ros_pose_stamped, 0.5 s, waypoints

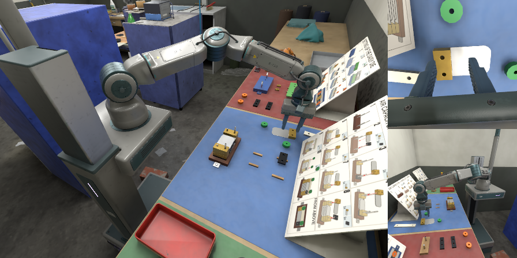R 335 -601 50, -1 0 -100, -5 100 0, 45. Base. Camera -372 -514 588, 67 35 -66, 42 -90 -5
pose: {position: {x: 0.3353, y: -0.6011, z: 0.0504}, orientation: {x: 0.025, y: -1.000, z: -0.001, w: 0.007}}
gripper: {position: 0.0446}
base: {forward: 0.0000, left: 0.0000, turn_left: 0.000}

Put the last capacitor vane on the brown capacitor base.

pose: {position: {x: 0.3507, y: -0.6175, z: 0.0436}, orientation: {x: 0.010, y: -1.000, z: 0.003, w: 0.001}}
